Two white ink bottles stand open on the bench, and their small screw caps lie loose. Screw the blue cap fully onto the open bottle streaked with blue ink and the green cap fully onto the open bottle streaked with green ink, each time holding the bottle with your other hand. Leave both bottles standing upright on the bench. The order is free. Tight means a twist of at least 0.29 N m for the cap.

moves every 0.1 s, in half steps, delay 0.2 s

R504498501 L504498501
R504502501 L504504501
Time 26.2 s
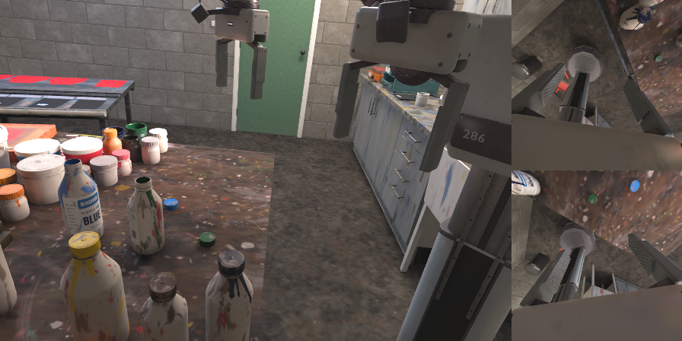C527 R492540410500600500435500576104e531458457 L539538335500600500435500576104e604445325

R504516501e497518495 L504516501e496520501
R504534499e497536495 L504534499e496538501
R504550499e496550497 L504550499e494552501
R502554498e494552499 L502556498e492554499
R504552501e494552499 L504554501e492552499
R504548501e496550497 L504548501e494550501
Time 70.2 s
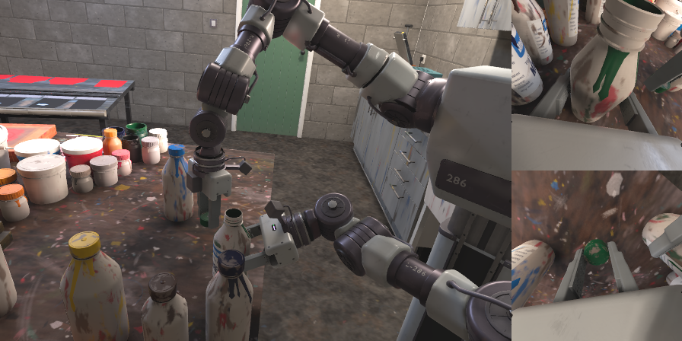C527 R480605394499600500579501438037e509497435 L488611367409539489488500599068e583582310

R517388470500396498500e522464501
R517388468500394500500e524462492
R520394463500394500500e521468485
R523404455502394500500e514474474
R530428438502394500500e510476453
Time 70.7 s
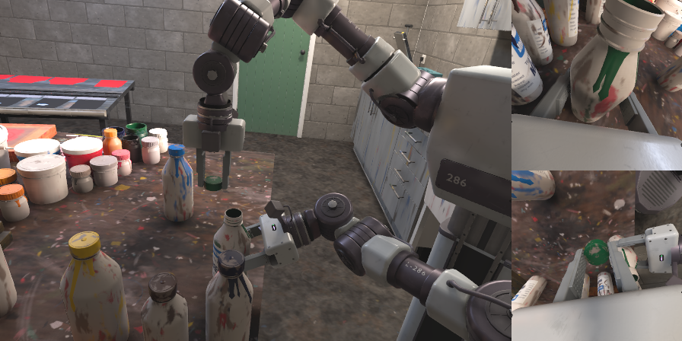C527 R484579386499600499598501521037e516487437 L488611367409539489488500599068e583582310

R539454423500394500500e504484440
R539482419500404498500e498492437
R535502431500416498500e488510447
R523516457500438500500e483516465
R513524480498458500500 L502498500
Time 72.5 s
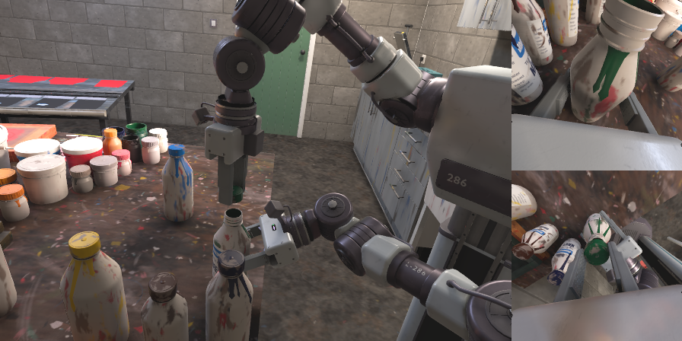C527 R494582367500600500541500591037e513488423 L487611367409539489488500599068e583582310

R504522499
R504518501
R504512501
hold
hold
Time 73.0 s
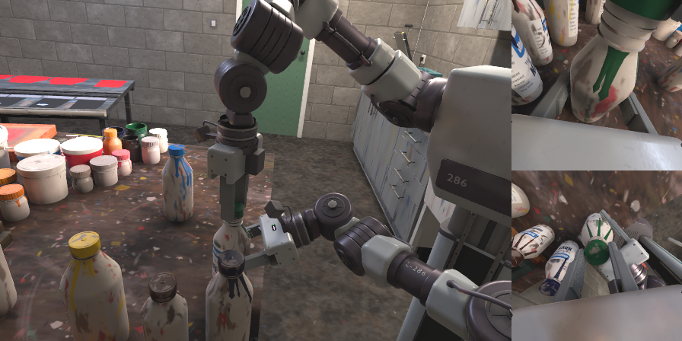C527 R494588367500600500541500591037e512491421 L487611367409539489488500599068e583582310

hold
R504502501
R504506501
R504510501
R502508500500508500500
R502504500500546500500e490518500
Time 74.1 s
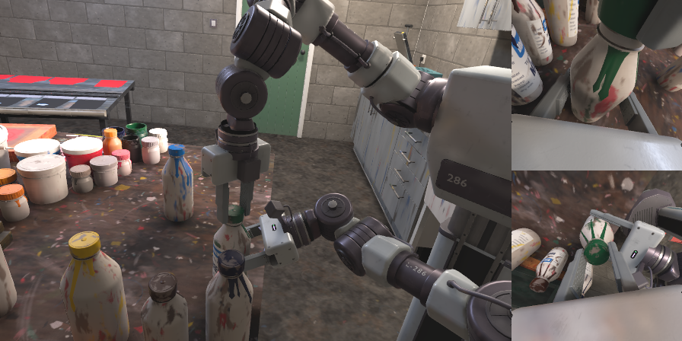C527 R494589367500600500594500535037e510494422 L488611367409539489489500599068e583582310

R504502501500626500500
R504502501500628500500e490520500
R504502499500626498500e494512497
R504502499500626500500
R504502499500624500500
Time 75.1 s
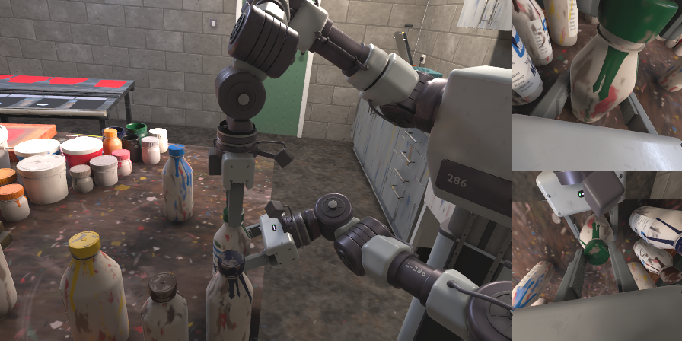C527 R494590367500600500495500400037e508498423 L488611367409539489489500599068e583582310

R504500499500626500500
R504500499500626500500
R504500499500624502500
R504500499500626502500e501496494
R504500499500626500500
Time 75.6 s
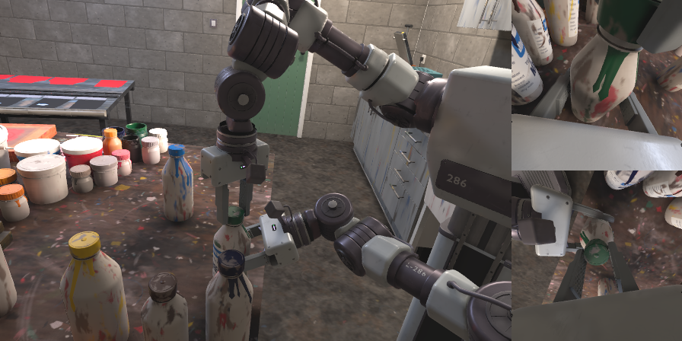C527 R494590367500600500412500453037e507499423 L488611367409539489488500599068e583583310

R502498498500626500500
R502498498500624500500e499502496
R502498498500618500500
R504498501500582502500
R502498500
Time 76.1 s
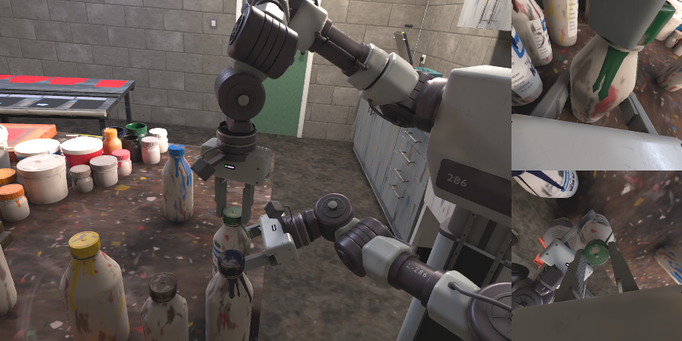C527 R495590367501600500418500558037e508498423 L487611367409539491490500599067e583583310

R502498500500512500500
R502498500
R504498501500506500500
hold
hold
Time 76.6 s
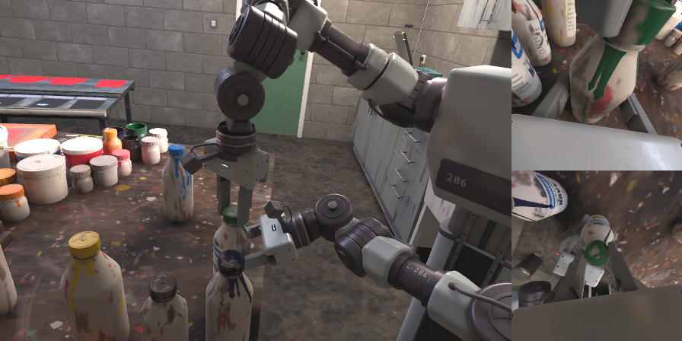C527 R494590367500600500423500564037e507498423 L487611367408539491491500600066e583582310

R504498501500506500500
hold
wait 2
R504498501500528500500
R504498501500548500500
R502498500500544500500
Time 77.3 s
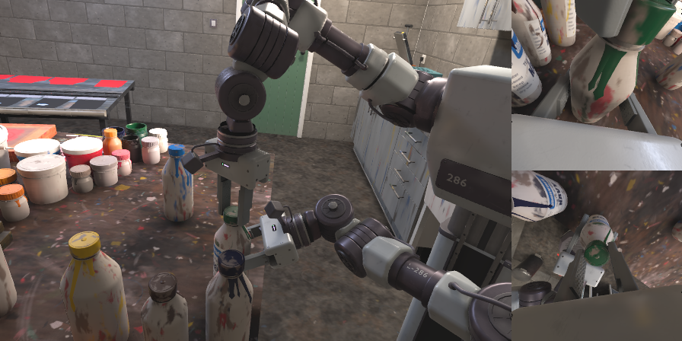C527 R494590367500600500426500567037e507498424 L487611367408539491491500600066e583582310

hold
hold
hold
R502498500502500500516 L504498499500496502523
hold
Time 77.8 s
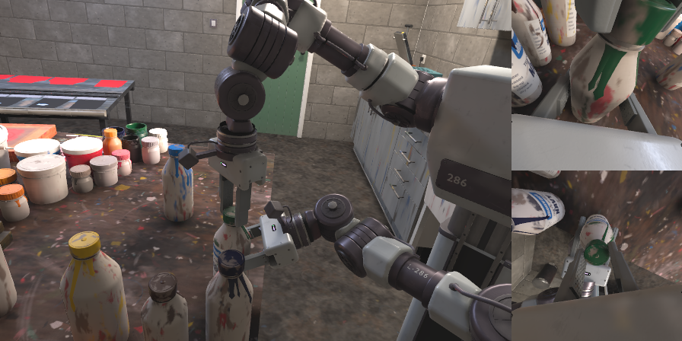C527 R494590367500600500439501579037e507499424 L487611367409540491490500600066e583583310

R504498499
hold
R504498499500502502500
hold
R504492501500500500512 L510494500502498500514
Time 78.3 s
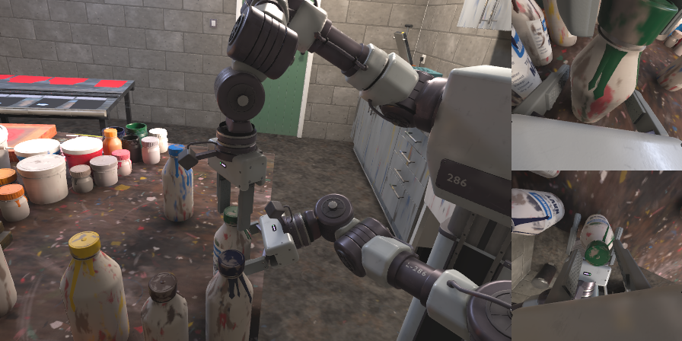C527 R494590367500600500439500579053e507499423 L488611367408539490489500599089e583582310

R504480501 L522488501
R504464501500500500500 L544480505500500500500
R504444499 L564472506
R504434499 L576466508
R504436499 L576468506
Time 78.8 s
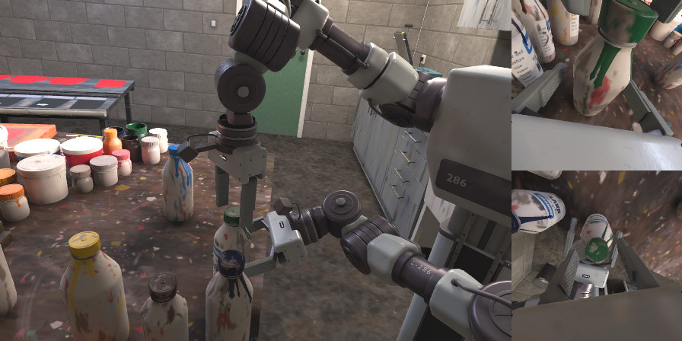C527 R494584367500600500439500579065e509495424 L494608367409539490489500599103e582579307

R504448501e523466496 L566472506
R502462500e521468493 L548480506
R502476500e517478495 L530486505
R502488500
hold
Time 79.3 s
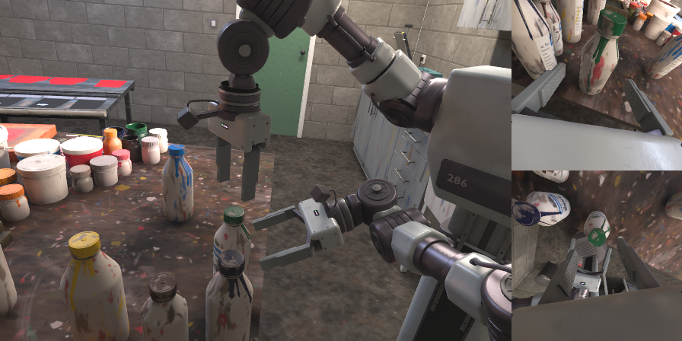C527 R494573367500600500439500579065e514488424 L508602369409539490489500599103e579569304

hold
R504498499
hold
hold
R504498501
hold
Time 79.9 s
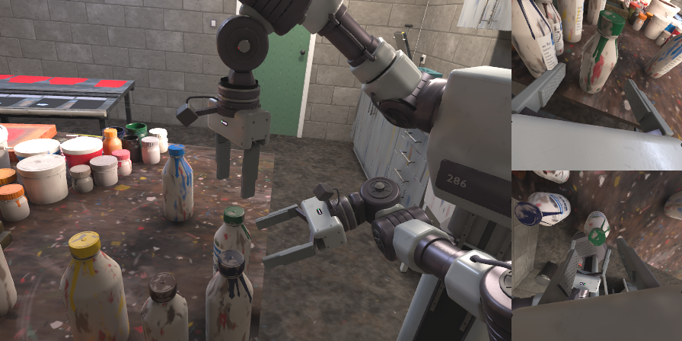C527 R494572367500600500439500579065e515487423 L508602369409539489488500599103e579569304

hold
hold
hold
hold
hold
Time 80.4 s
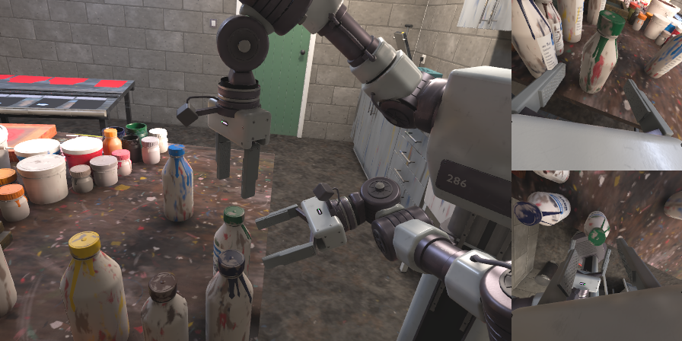C527 R494573367500600500439500579065e515487424 L508602369409539489489500599103e579569304

hold
hold
hold
hold
hold
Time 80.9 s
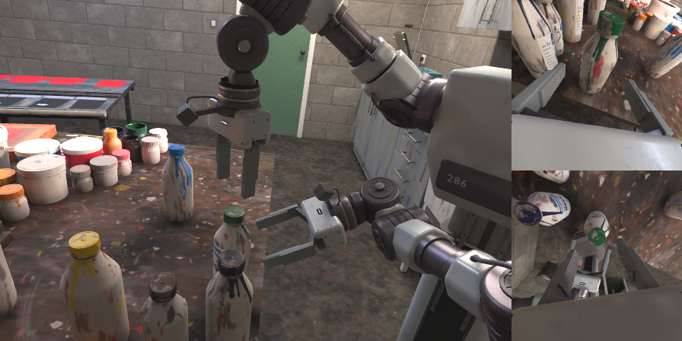C527 R494573367500600500439500579065e515487424 L508602369409539489489500599103e579569304

done
